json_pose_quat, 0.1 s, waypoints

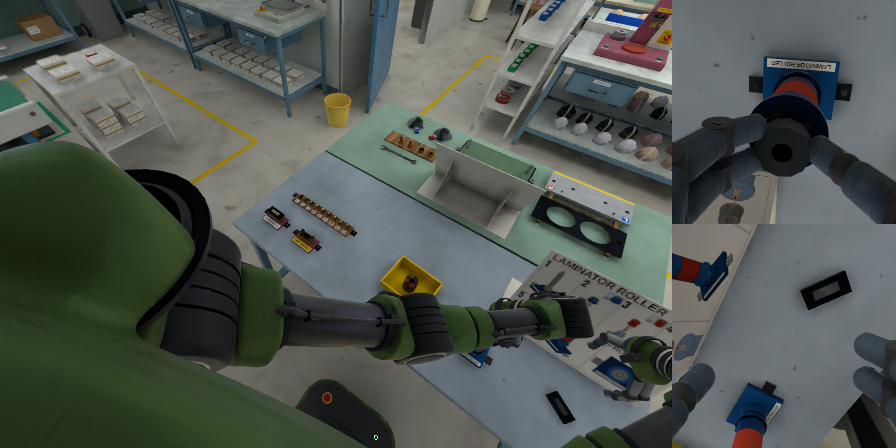R 549 -434 1081, 0 0 -100, -86 -51 0, 86, tips 0 -52 146, 12 51 147, -12 51 147. L 508 -206 1029, -2 -13 -99, 12 98 -13, 24, tips 0 22 145, 12 -19 146, -12 -20 146. Base. Camera 95 40 1826, 48 33 -81, 56 -83 0
{"right": {"position": [0.549, -0.434, 1.081], "rotation": [0.001, -0.868, 0.496, 0.001], "gripper": 0.086, "thumb": [0.000, -0.052, 0.146], "index": [0.012, 0.051, 0.147], "middle": [-0.012, 0.051, 0.147]}, "left": {"position": [0.508, -0.206, 1.029], "rotation": [0.008, -0.060, -0.996, 0.064], "gripper": 0.024, "thumb": [0.000, 0.022, 0.145], "index": [0.012, -0.019, 0.146], "middle": [-0.012, -0.020, 0.146]}, "base": [0.000, 0.000, 0.000]}

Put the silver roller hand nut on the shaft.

{"right": {"position": [0.549, -0.435, 1.081], "thumb": [0.000, -0.051, 0.146], "middle": [-0.012, 0.052, 0.147]}, "left": {"position": [0.509, -0.207, 1.030], "rotation": [0.013, -0.287, -0.957, 0.049], "gripper": 0.010, "thumb": [0.000, 0.000, 0.136], "index": [0.012, -0.003, 0.140], "middle": [-0.012, -0.004, 0.140]}}
